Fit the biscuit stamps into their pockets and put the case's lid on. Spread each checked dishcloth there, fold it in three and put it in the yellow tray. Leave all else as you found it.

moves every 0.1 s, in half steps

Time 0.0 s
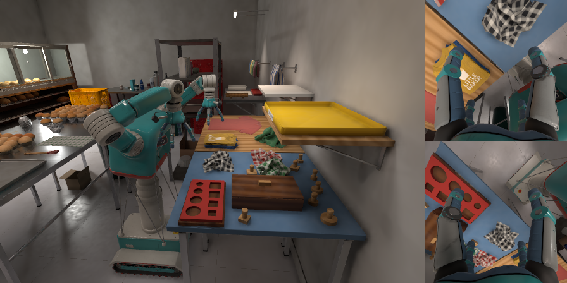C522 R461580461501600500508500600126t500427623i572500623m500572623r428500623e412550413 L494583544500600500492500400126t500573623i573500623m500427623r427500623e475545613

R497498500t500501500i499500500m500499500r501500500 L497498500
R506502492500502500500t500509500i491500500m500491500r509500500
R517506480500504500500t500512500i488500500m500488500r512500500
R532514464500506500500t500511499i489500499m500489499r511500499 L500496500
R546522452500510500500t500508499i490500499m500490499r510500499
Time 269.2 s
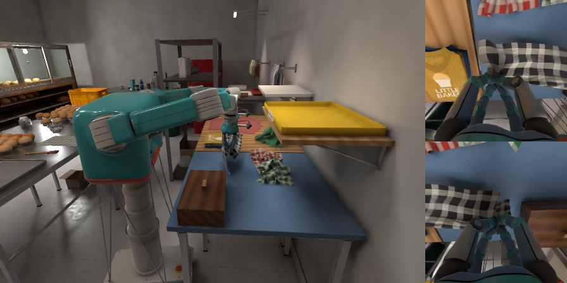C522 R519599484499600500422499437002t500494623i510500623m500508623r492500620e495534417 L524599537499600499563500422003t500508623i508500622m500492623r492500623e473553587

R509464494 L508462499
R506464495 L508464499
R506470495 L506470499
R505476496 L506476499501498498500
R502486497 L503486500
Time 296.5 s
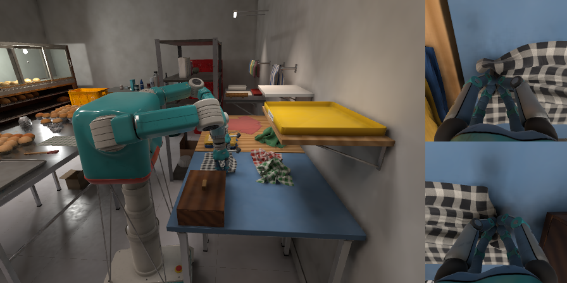C522 R512634485512599499423508436001t500493623i510500623m500508623r493500620e495545423 L517633537511599499563492423003t500507623i507500622m500492623r492500623e472545587

R522498497500502510500 L524498498501500508500
R522500497500502510500 L522498497500500510500
R524498498501500508500 L521496499501500508500
R522498497501500508500 L521498499501500508500
R517498498500500507500 L517498498501500508500
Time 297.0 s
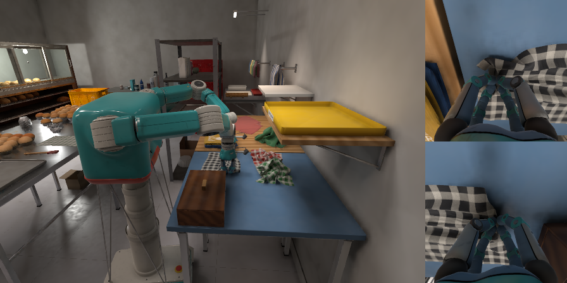C522 R518634484502600500422502437001t500493623i510500623m500508623r493500620e496550422 L523633536503600500563498423003t500507623i507500622m500492623r492500623e476548582

R511500498499500504500 L511498498501500506500
hold
hold
R498498499
hold
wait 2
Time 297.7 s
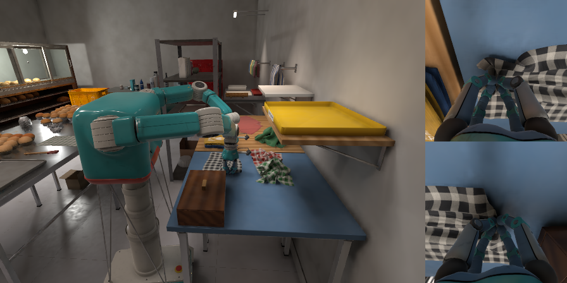C522 R520634484500600499422500437001t500493623i510500623m500508623r493500620e496551422 L525634536500600500563500423003t500507623i507500622m500492623r492500623e477549580

R496494499501500496500 L497492500499500494500
R493490500500500490500 L493488502498500489500
R487488500498500483500 L488486503499498484500
R483486502499500482500 L483486502499498482500e483476522
R480490500 L482488501e488480513
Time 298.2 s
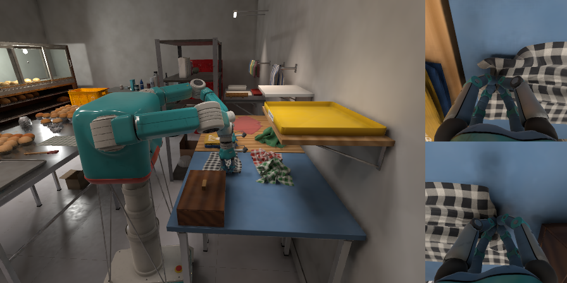C522 R518632484511599499423508437001t500493623i510500623m500508623r493500620e496546422 L523631536511599499563492423003t500507623i507500622m500492623r492500623e474545584

R480496500500500500500e500494500 L480494500499500502500
R480502500500500507500e502500501 L479502501501500508500
R480500503501500508500e502500501 L482500504501500508500
R476508502502500511500 L478510503502500511500
R482508501500500513500 L482508501502500511500
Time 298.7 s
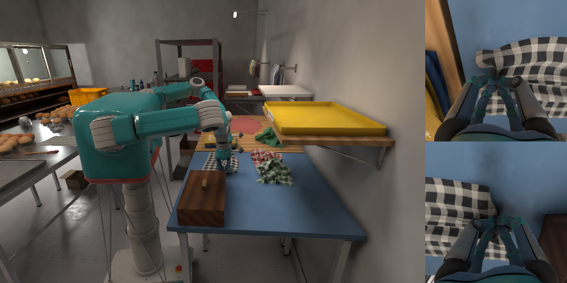C522 R512633485506600500423505437001t500493623i510500623m500508623r493500620e496546422 L518632537506600500564496423003t500507623i507500622m500492623r492500623e473544585

R487506500500500510500 L487506500500500510500
R490506500501500508500 L492504501501500508500
hold
hold
L497498500
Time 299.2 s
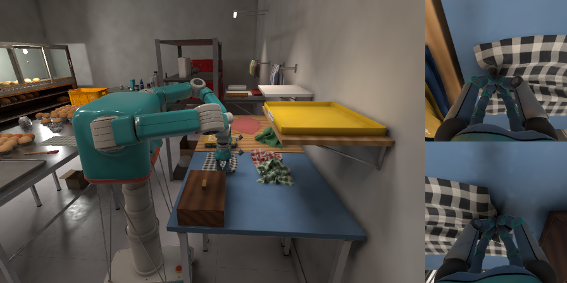C522 R511634485500600501423500437001t500493623i510500623m500508623r493500620e496548422 L516634537500600500564500423003t500507623i507500622m500492623r492500623e474545584

hold
Rt500530475i463500464m500463463r530500471 Lt500471476i465500465m500537463r540500462
R497502498t500520484i473500476m500473476r521500482 L499498502t500481485i474500478m500527476r530500476
Rt500498496i496500494m500497494r499500497 Lt500502496i498500495m500503494r504500494
R496502495t500481500i515500500m500517500r481500503 L499498504t500518500i518500501m500483500r484500500
Rt500479501i518500501m500520501r478500504 L499496504t500520501i521500502m500480501r480500501
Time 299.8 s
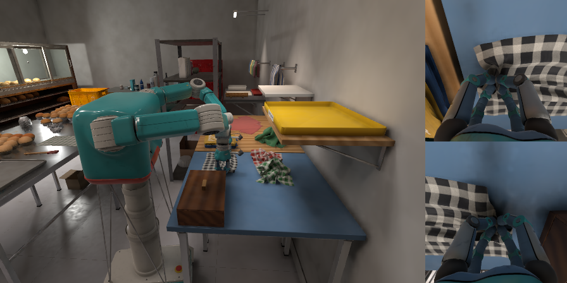C522 R510635485500600500423500437010t500488621i512500621m500511621r489500619e496548421 L516634537500600500564500423011t500513621i511500620m500489621r489500621e474545584

R498496496t500480501i518500502m500520502r479500504 L499496504t500518502i520500503m500480502r479500502
R498496496t500493500i509500501m500510501r491500501 Lt500507500i509500501m500491501r490500501
Rm500503501r498500501 L499498502t500501500r497500500
R500498497i499500500m500499500r502500500 L498498503r501500500
R498498496t500506498i490500497m500490497r510500497 L499498504i499500500m500501500
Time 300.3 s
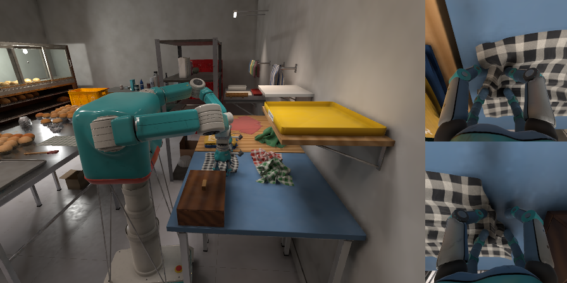C522 R510635484500600500423500437044t500471623i528500623m500528623r472500623e496548420 L516634538500600500564500423044t500528623i528500623m500472623r471500623e473545585

R498498496t500512496i482500493m500482493r518500493 L498498503
R498498496t500512496i482500493m500482493r517500493 L498498503
R498500496t500506499i492500498m500492498r508500498 L499500504
R498500496t500491504i514500506m500514506r486500506
Ri517500506m500517506r482500506 L499498502
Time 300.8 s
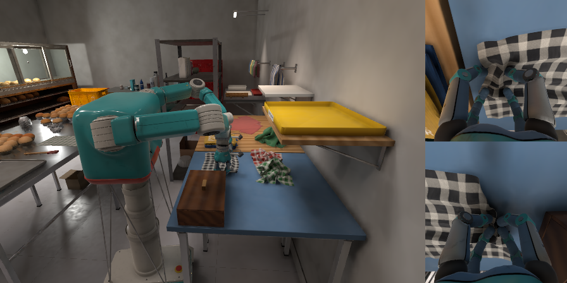C522 R510635483500600500423500437021t500481621i514500619m500515619r485500619e496548420 L516634539500600500564500423043t500528623i528500623m500473623r472500623e473545585

Rr486500504 L499498502
Rt500496501m500506501r494500501
R498498499
hold
Rt500498500
hold
R500496500 L498496499
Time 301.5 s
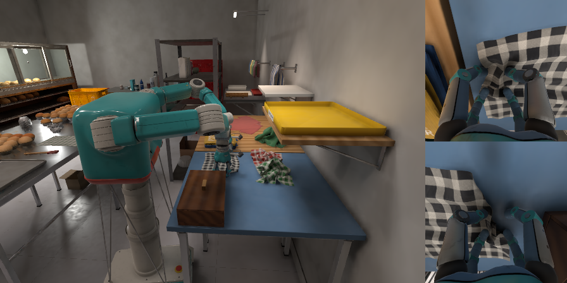C522 R510635482500600500423500437042t500472623i527500623m500528623r472500623e497548419 L516634539500600500564500423042t500528623i528500623m500473623r472500623e473546586

R500486500 L498486499
R500474500 L500476500
R502462501498500499500 L503464500
R506456502t500501500 L507458498500502500500
R518456503 L516458495
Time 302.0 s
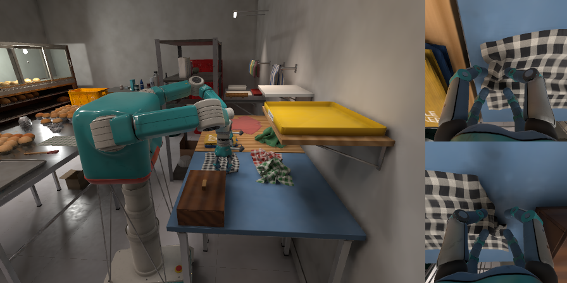C522 R512627483500600500423500437043t500472623i527500623m500528623r472500623e496544419 L517627539500600500563500422042t500528623i528500623m500473623r472500623e472542586

R528460503 L522460494
R532462501 L525462494
R530464503 L525464494
R523472503 L519472494
R514480501 L512480497
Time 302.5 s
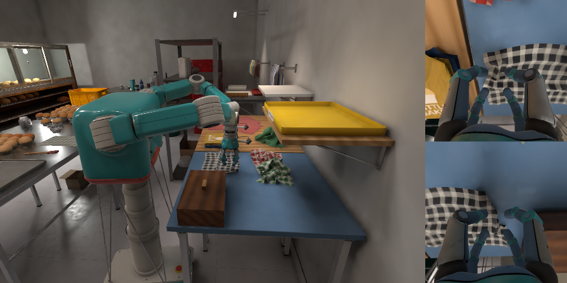C522 R520619483500600500423500437042t500472623i527500623m500528623r472500623e496541419 L524618538500600500563500422042t500528623i528500623m500473623r472500623e474539583

R507488500 L507488498
L501494498
hold
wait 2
R496498499 L496498499
R484498501 L486498502
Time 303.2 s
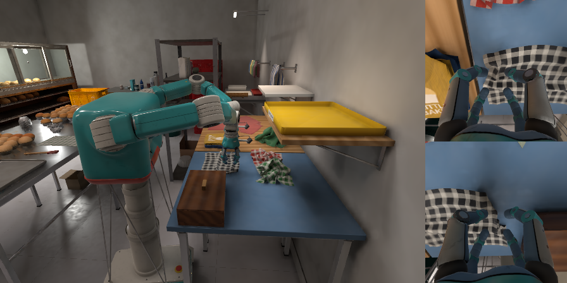C522 R520618483500600500423500437042t500472623i527500623m500528623r472500623e496541419 L524618537500600500563500422042t500528623i528500623m500473623r472500623e474539583

R473498499 L472498504
R456498499 L458498506498498499500
R441500498 L446500505
R436500499 L441500505500498500500
R437502500 L440502507e477486523
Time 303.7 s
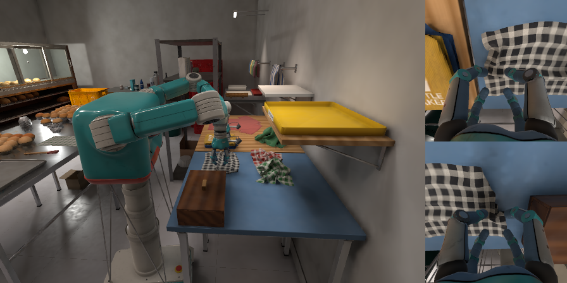C522 R506619483500600500423500437042t500472623i527500623m500528623r472500623e496537417 L511618539500600500564500423042t500528623i528500623m500473623r472500623e469537589

R437506500 L441506508499498502500
R440510500 L442510507499496502500
R442520501 L442520507500496500500
R449526501 L446526505500496500500
R460524503 L458524503500496500500
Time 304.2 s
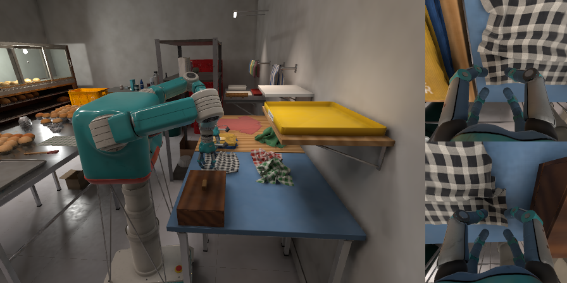C522 R491624484500600500423500437042t500472623i527500623m500528623r472500623e495536419 L496624541500600499567499425042t500528623i528500623m500473623r472500623e463536595

R473516502 L470516503500496500500
R486508499 L483508502
hold
R497498500 L498498499
hold
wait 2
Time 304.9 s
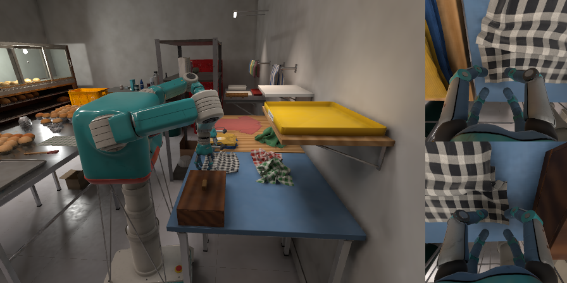C522 R488626484500600500423500437042t500472623i527500623m500528623r472500623e495537421 L493626541500600499568500426042t500528623i528500623m500473623r472500623e463537596

R500506500 L500504500
R502516501 L500512500
R500526503 L500522500
R502530504 L501528498502498501500
R500526503 L500526500
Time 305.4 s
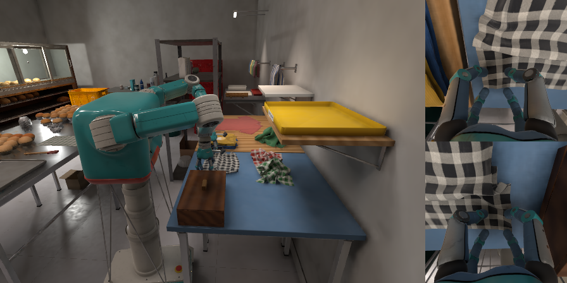C522 R489632484500600500423500437042t500472623i527500623m500528623r472500623e495541422 L494632541499600500568500427042t500528623i528500623m500473623r472500623e464541595

R500518503 L500516500e509506492
R499508502 L498506499
L498500499
R498498499
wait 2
R498500499 L499500502
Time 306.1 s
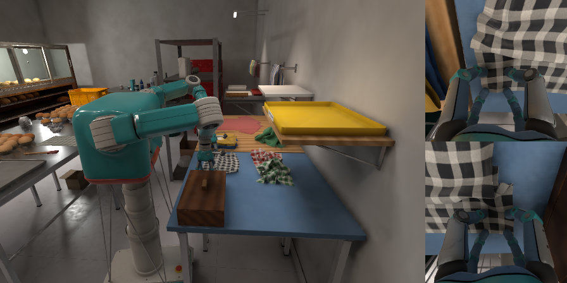C522 R489634485500600500423500437042t500472623i527500623m500528623r472500623e495543423 L494634541499600500568501427042t500528623i528500623m500473623r472500623e465541594

R499502502 L499502502
R499504502 L498504499
R498504499 L498504499
R498504499 L498504499
R498504499 L497504500
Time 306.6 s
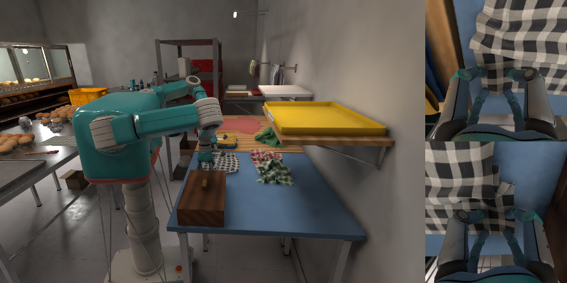C522 R489635485500600500423500437042t500472623i527500623m500528623r472500623e495544423 L494635541500600500568500427042t500528623i527500623m500473623r472500623e466542594

hold
hold
R500504500500500500500t500504500i496500500m500496500r504500500 L498504499t500495500i496500500m500504500r504500500
R499504502 L498504499500500500500
R500504503t500504500m500496500 L497504498t500495500i496500500m500504500r504500500
R500504503t500504500i496500500m500496500r504500500 L497504498t500495500i496500500m500504500r504500500
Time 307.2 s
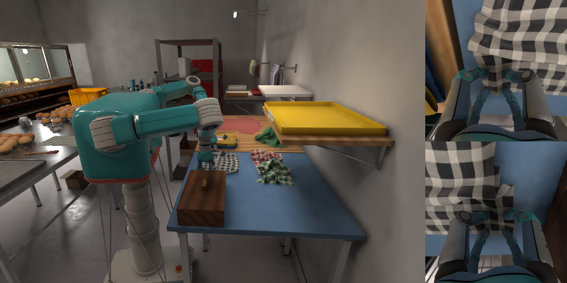C522 R489635485500600500423500437034t500477623i524500623m500524623r476500622e495544424 L494635540500600500568500427033t500523623i524500623m500476623r476500623e466542594

R499504504t500504501i496500501m500496501 L498504496t500496500i496500500m500504500r504500500
R499504504t500504501r504500501 L496504495t500496500m500504500
R499504504t500505500i496500500m500496500 L496504495t500496500i496500500m500504500r504500500
R499504504t500505500i495500500m500495500r504500500 Lt500496501m500504501r503500501
R499504504t500505500i495500500m500495500r505500500 L498506496t500496501i497500501m500504501r503500501
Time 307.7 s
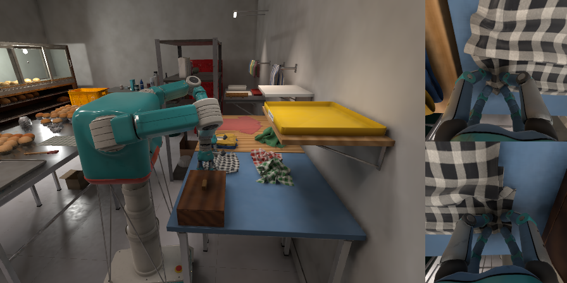C522 R489635486500600500423500437022t500484623i518500623m500520623r480500623e495544424 L494635539500600500568500427021t500516623i519500623m500482623r482500623e466542593

R499504504t500505500i495500500m500495500r505500500 L498506496t500496500i496500500m500504500r504500500
R499504504t500505500i495500500m500495500r505500500 L495504496t500495500i496500500m500505500r504500500
R499504504t500505500i495500500m500495500r505500500 L495504496t500495500i495500500m500505500r504500500
Rt500505500i495500500m500495500r505500500 L497504498t500495500m500504500r504500500
Rt500506500i495500500m500494500r505500500 Lt500495500i496500500m500505500r504500500
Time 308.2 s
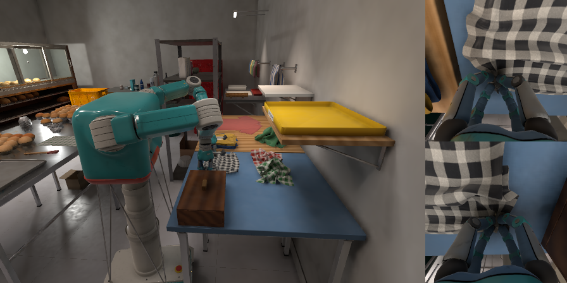C522 R489635487500600500423500437011t500490624i511500623m500514624r486500624e495545425 L494635538500600500568500427008t500509624i514500623m500488623r486500623e467543593

Rt500506500i495500500m500494500r506500500 Li495500500m500505500r504500500
Rt500501499i494500499m500494499r507500499 L497506500t500500499i495500500m500505500r505500500
R498506499i493500499m500493499r507500499 Li494500500m500506500r506500500
Ri498500499m500493499r503500499 Lt500500499i493500499m500502499r502500499
Rm500494499 Lt500498499i496500499m500503499r502500499
Rt500514492i480500488m500481488r520500488 Lt500487493i481500488m500520488r519500489
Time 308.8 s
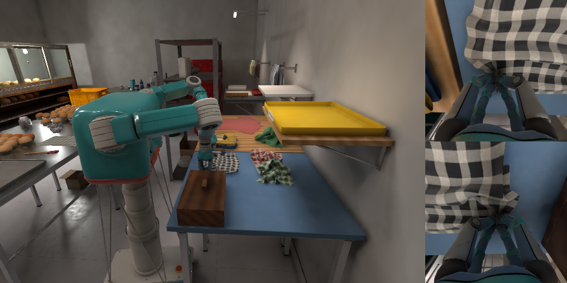C522 R489635488500600500423500437006t500490624i511500625m500510625r489500624e495544425 L494634538500600500568500427008t500510624i510500624m500490624r488500624e467542593

Rt500524483i466500473m500468473r533500473 Lt500476483i468500473m500534472r533500474
Rt500530474i458500458m500461458r540500459 Lt500470475i460500459m500541458r540500460
Rt500529476m500462460r538500462 Lt500471476i461500460m500540459r539500461
Ri459500460r534500465 Li462500461m500540460
R500502500m500463462 Lr538500462
